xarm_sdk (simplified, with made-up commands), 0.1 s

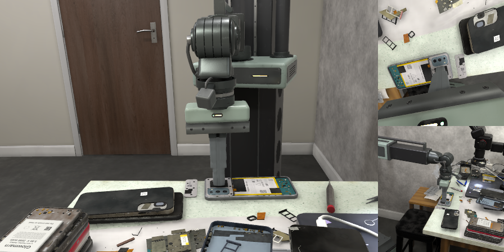R 749 194 26, 0 0 -100, 38 -93 0, 0. Camera 1273 392 303, -86 -42 -29, -42 91 -5
arm.set_servo_cartesian([748.9, 193.8, 25.6, -179.8, -0.2, 22.3])
arm.set_gripper_position(0)

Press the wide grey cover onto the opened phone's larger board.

arm.set_servo_cartesian([748.9, 193.8, 21.3, -179.8, -0.2, 22.3])
arm.set_gripper_position(1)
